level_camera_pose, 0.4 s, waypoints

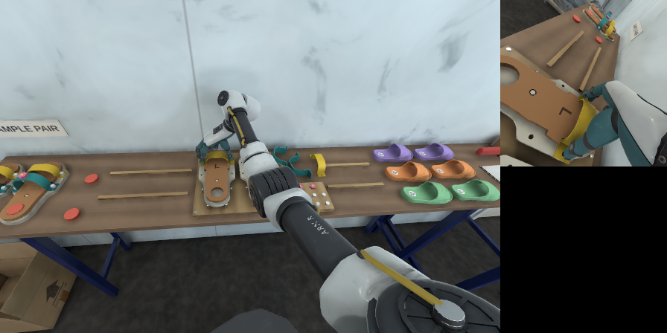R -100 530 570, -1 100 1, -99 -1 -11, 95, tips 15 -8 124, 23 101 126, 7 102 125, -10 40 66, -21 40 59. Base. Head -30 40. Camera 583, 3 71 71, 100 -5 0
R475633392499600501401499489095t500500500i500500500m500500500r500500500l500500500 B500500500 E500500

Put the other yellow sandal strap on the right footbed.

R479621393499600501400499494096t500497499i500503499m500503500r500501500 E501500
